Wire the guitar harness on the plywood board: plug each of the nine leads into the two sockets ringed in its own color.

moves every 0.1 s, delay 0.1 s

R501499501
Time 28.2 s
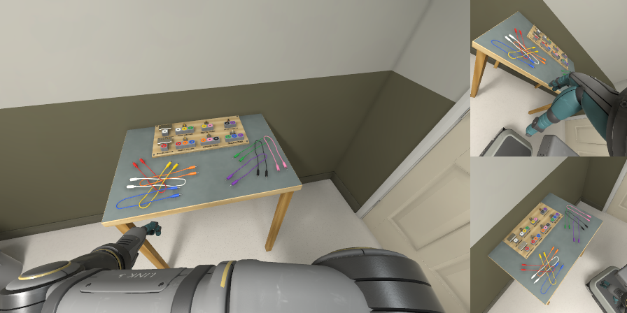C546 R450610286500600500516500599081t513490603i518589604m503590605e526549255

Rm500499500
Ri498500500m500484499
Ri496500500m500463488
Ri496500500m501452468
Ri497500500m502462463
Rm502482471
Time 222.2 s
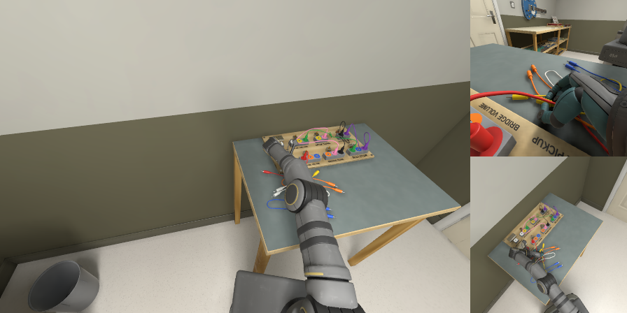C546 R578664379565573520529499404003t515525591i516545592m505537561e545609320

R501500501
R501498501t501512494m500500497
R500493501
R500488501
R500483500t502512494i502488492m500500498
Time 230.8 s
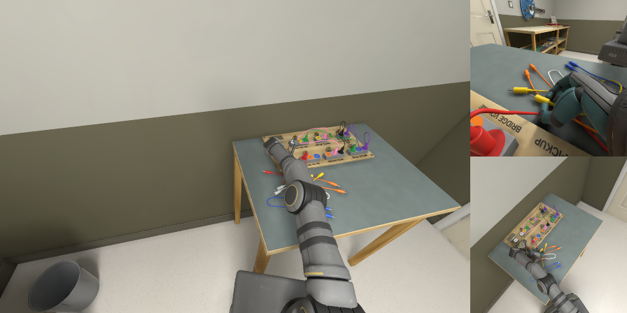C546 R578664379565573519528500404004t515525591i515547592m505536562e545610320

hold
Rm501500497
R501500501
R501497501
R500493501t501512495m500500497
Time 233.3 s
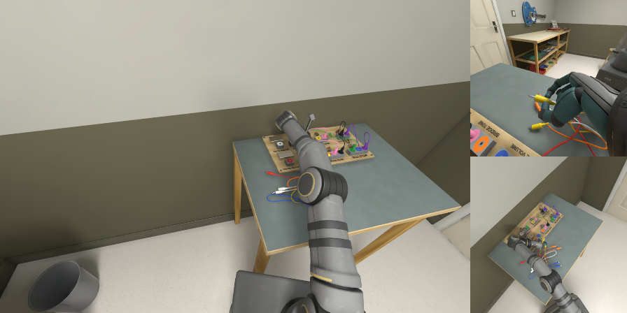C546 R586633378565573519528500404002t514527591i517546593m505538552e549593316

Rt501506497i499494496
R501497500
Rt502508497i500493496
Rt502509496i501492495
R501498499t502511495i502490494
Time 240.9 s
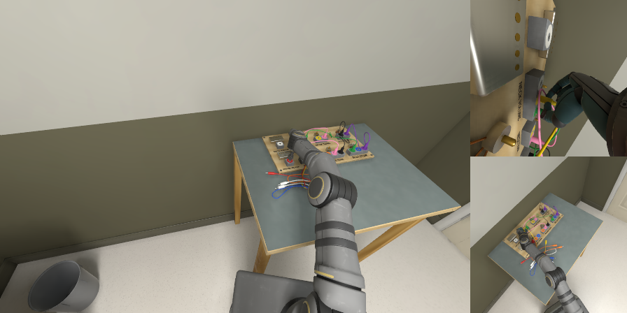C546 R581652431572560536459494591001t511529589i515547593m505538552e557599317

hold
R502501500t504515492i503484489
R502500500t501504498i501496498
R502498500t500499500i500501500
R502496500500500501500t500498500
R502491500500501501500t500498500i500502500
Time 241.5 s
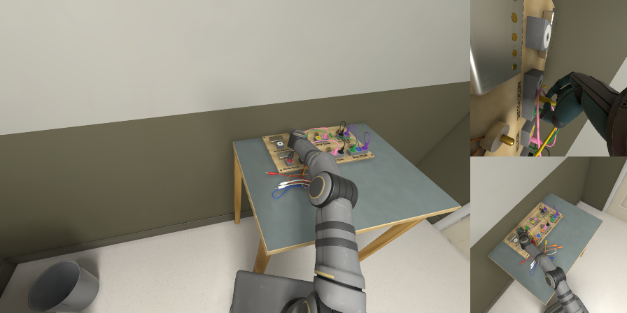C546 R580651431572560536459494591003t511528590i516548593m505538552e557598316

R502486500501501502500t500498500i500502500
R502485499501502502500t500495501i499507499m500499502
R501488499501502502500t502496501m500499506
R501492500501501501500t502499500i499504499m500499507
Rt503501500m500499506
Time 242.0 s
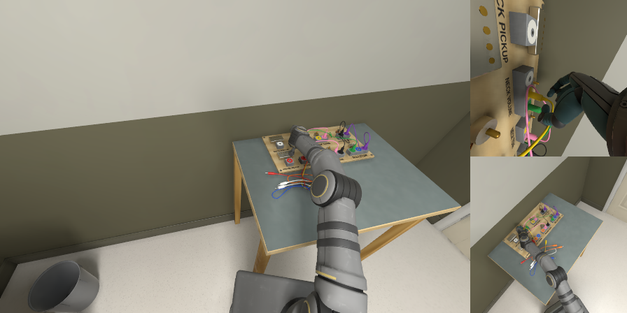C546 R581647431571561535461492592010t512523590i515555592m505537556e558596315

Ri500499500m500500505
R500499499t502501501
hold
Rt500500501
Rt499502500i500497500
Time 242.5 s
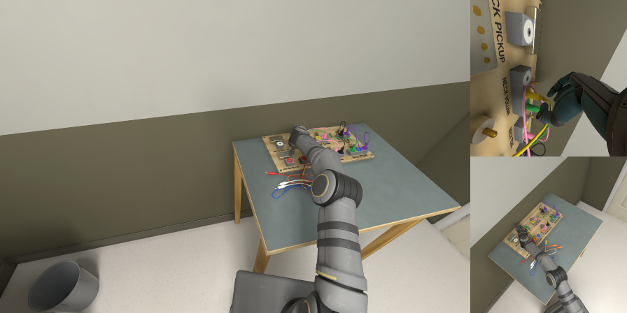C546 R581646431571561535461492592008t515525591i515554592m505537562e558595315

Rt499504500i500495500
R499500499i501495500
Ri501495500
Ri501495500
Rt500502500i500495500
Rt500503499i500495499
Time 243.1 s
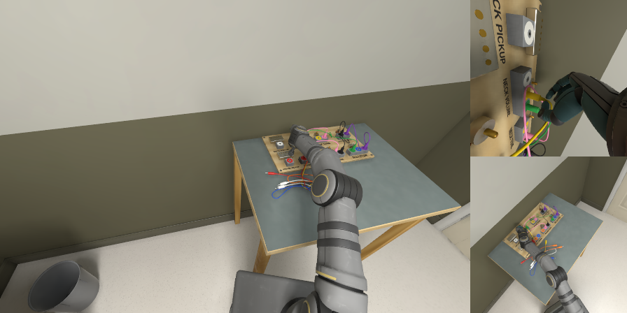C546 R580646430571561535461492592002t515528591i516549592m505537562e558595315

Rt500504499i500495499
Rt500504500i501495499
R500500499t500504500i500499500
Rt500505500
Rt500502498i500497498
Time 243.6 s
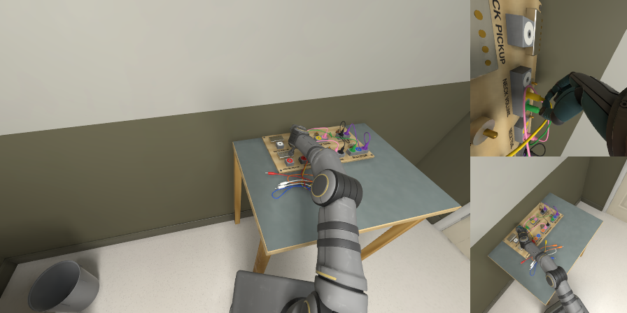C546 R580646430571561535461492592000t514531591i516544592m505537562e558595315

R500501500t501504497i501494496m500500499
R501504501m500500497
R501507500i501494497
R501511500t501505498i501493497m500500497
R502515500t501506497i501493496m500500497
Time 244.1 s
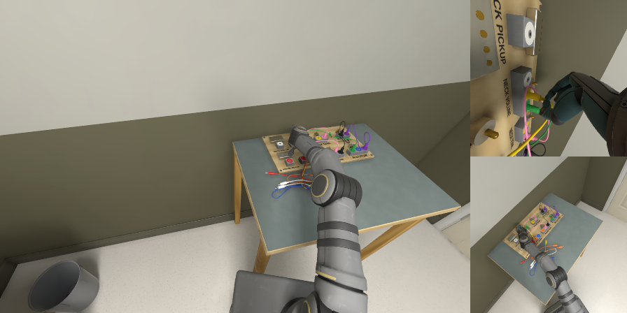C546 R580646431571561536461491592000t514532591i516544592m505537560e558595315

R502518501i502492496
R503518501t503507497i502491495m500500497
R502520500
R501525500t502508496i500489494m500500498
R502525500
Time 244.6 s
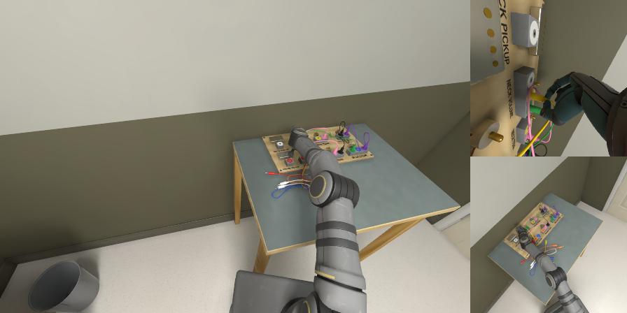C546 R581648432571561536461490592000t513532590i517545592m506537556e557597317

R502523500m500500498
R501514500
R501506500
R501505500
R501505500
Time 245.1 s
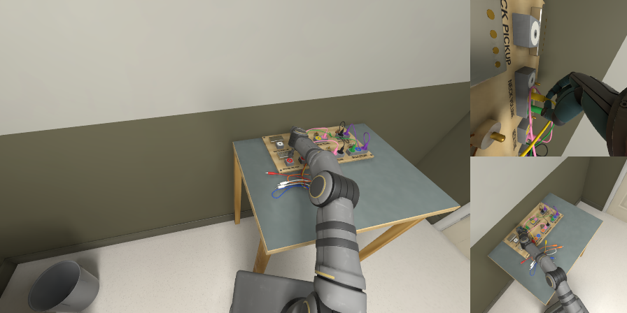C546 R581648431571561536461490592000t512532590i516546591m506537554e558597316

hold
R502505500
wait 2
R502503500i502490495m500501499
R501500500t503503498i501496497m500500501
R498498498t502495500i499506499m500500505
R493494494t502488501i499513499m500499507
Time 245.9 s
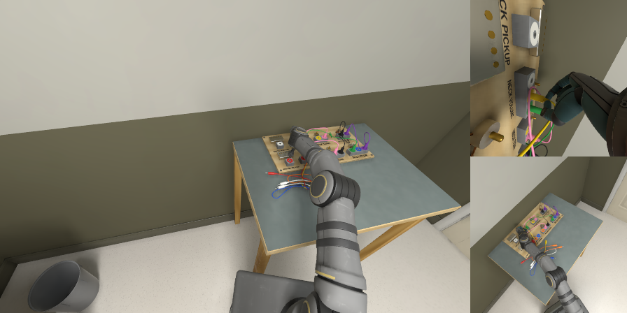C546 R581648431571561536461491592000t512532590i516545592m506537553e558596316

R484486486499502503500t501487502i498514500
R477477478498504508500m500500505
R473473468496508517500t500496499
R475473459494511524500i500501500
R476480452492513530500
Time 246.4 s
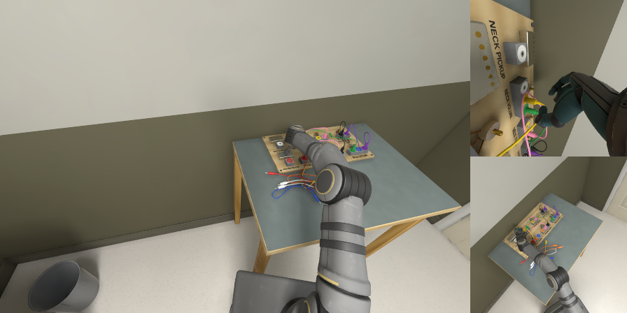C546 R573642424566568531466490594016t514519591i514559591m506537561e557585311

R479489448491514532500
R480500447490515534500
R480510447490516534500
R479522449491515532500
R478531454492513529500e508487482
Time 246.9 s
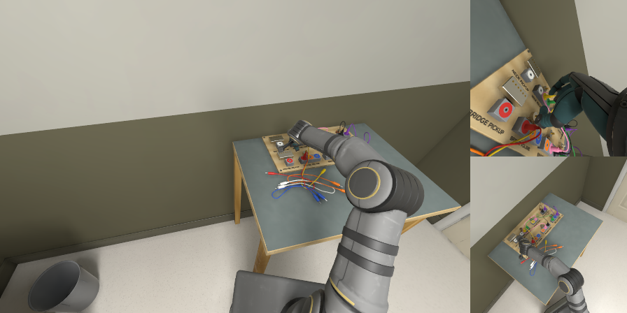C546 R562639401531594511492491599016t514519590i514560591m506537562e563569298

R480536463494510523500
R483535474495507516500
R488527484497504509500
R492519492
R496510496
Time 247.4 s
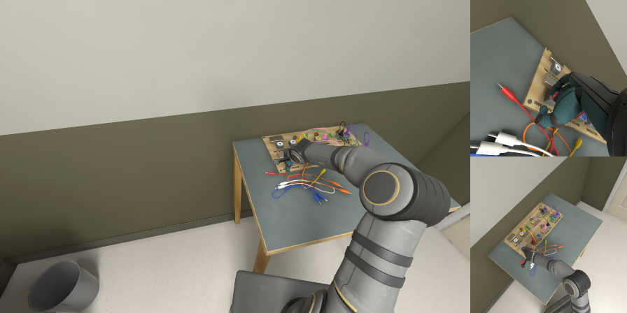C546 R553652387502600501507499600016t514519590i514560591m506537562e564566293

hold
hold
hold
R496501500t500502500i500497500
R491503500500501500500t500501500i500498499
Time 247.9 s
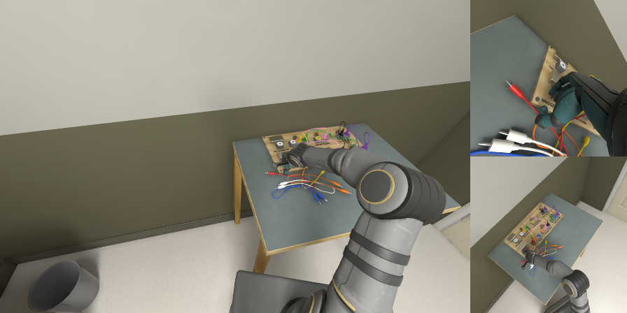C546 R552655385500600500508500600016t514519590i514560591m506537562e564566294

R484506500500502500500t500504500i500496499m500500499
R479509499500503500500t500500501i500499500m500500501
R478512499t500502500i500497500m499500500
R481514499500502500500i500500501m500500501
R486514499i500498500
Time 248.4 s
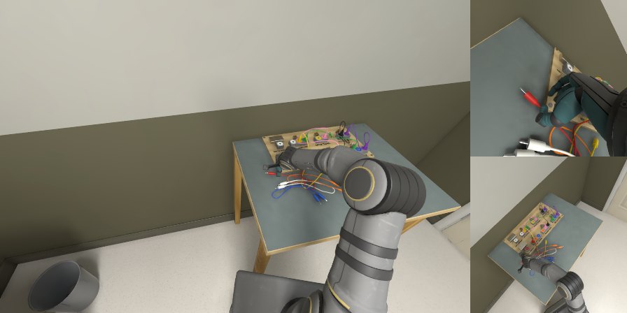C546 R544659385500600500511500599012t514522590i514556591m505537562e558566296

R491513499i500501500
R495510499i500501500
R498508500
hold
hold
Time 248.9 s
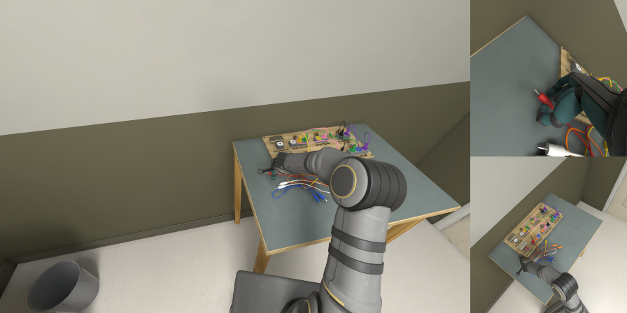C546 R541664385500600500512500599011t514523590i514556591m506537563e554567299

hold
Rt500502500i500498500
Rt500504500i500495500
hold
Rt501503500i501495500
Ri501495500
Rt500502500
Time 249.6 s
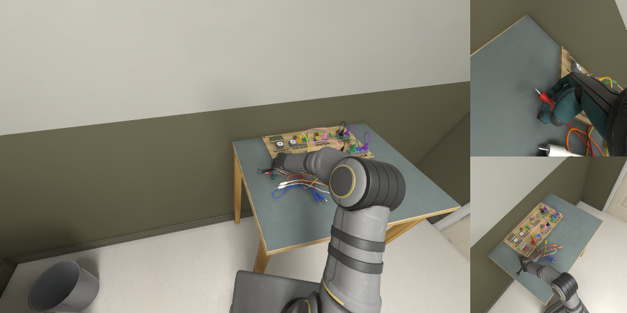C546 R540664385500600500512500599006t514526590i515552591m506537563e554567299

Rt500502500i500495500
Rt500499499i500499499
Rt501503498i501496497m500500498
Rt501508496i502492495m500500497
Rt501510496
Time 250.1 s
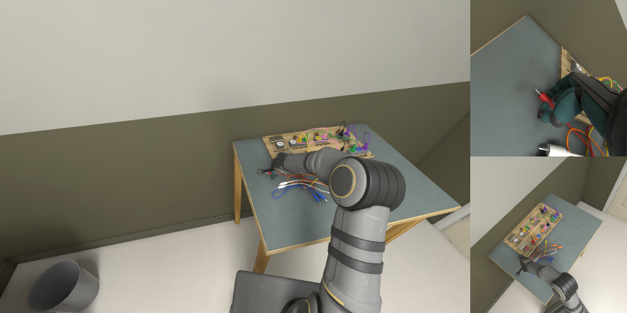C546 R541664385500600500512500599004t515526590i516548591m506537562e554567299

Rt501510496i501491496m500500497
R501499500t501510496m500500497
R501497499
R501493499m500500497
R500489499
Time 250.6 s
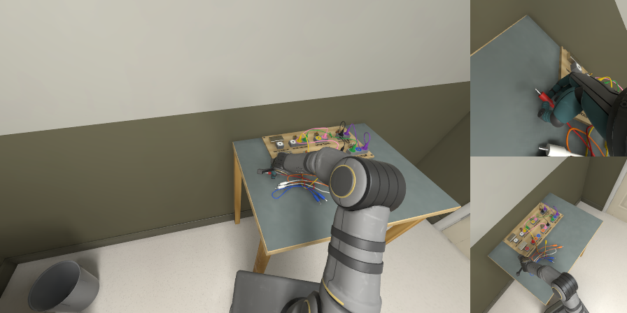C546 R541664385500600500512500599001t515528590i516547591m506537558e554567299

R500486500
R500489500m500500498
hold
hold
Rm500501498
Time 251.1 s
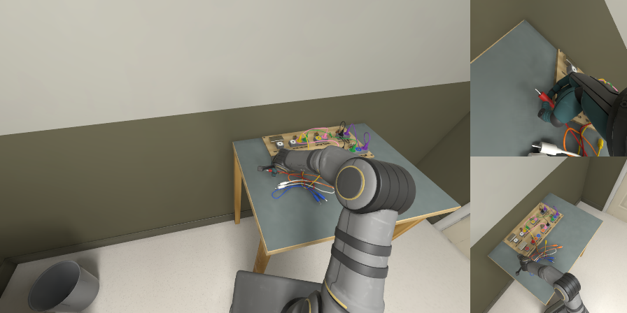C546 R540660384500600500512500599001t515528590i516547591m506537555e555566297

hold
hold
hold
R496500499500501499500
R490500498500501498500
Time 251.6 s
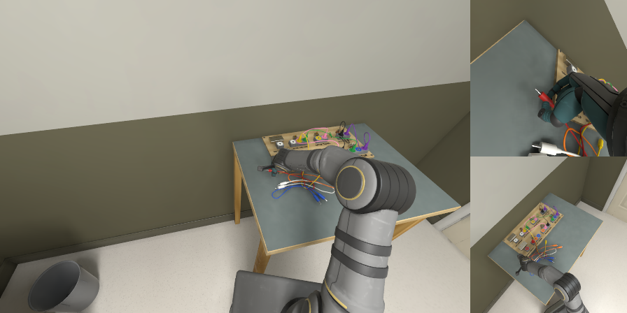C546 R540660384500600500512500599002t515528590i516547591m506538553e555566297

R484502498499502495500
R483504498499503493500
R486507499499502493500
R490509499500501495500
R496509499
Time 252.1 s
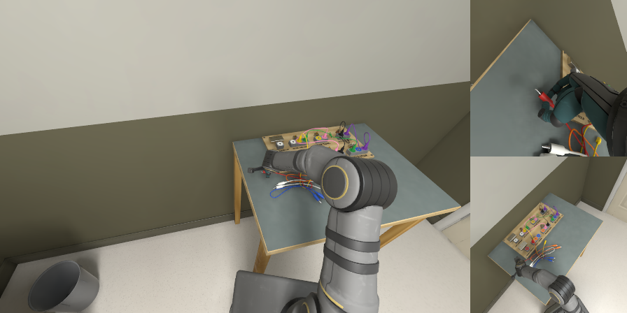C546 R534662384508600499515500599002t515528590i516547591m506538553e550566299

R498506499500501499500e493502503
Re495501501
R500501500
hold
hold
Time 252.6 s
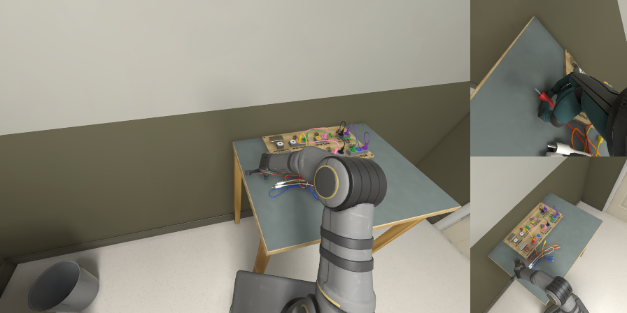C546 R533664383510600498516500599002t515528590i516547591m506538553e547567300

Rt501508497i501493497
Rt500503499i500498499
Rt500499500i500501500
Rt500498500
Rt500498500i500501500
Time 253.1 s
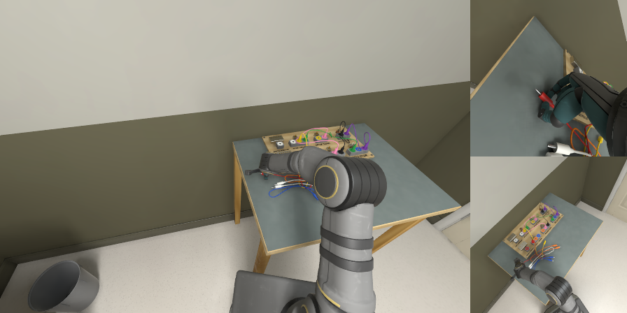C546 R533664383510600498516500599004t514527590i515548592m506538553e547567300

Rt500498500i500502500
Rt500494500i499507500m500500501
Rt500492500i499510499m500499505
Rt500495500i499508500m500498506
Rm500499506
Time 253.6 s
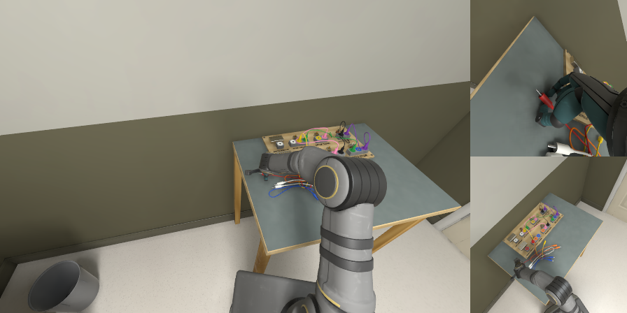C546 R533664383510600498516500599012t514521590i515554591m506538554e547567300

R501499500m499500505
R502494500
R504489500500499502500m500500503
R507486500501499510500
R510487499502498521500
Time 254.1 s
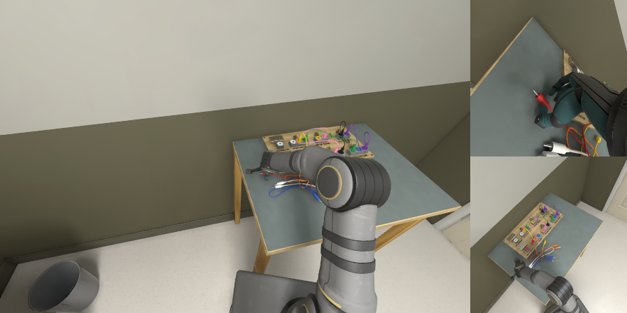C546 R534662383508600499515500599016t514519590i514559591m505536562e547566299

R513490499503498531500
R515493499504497537500
R515494500504497541500
R516492502505497541500
R517489504506498537500
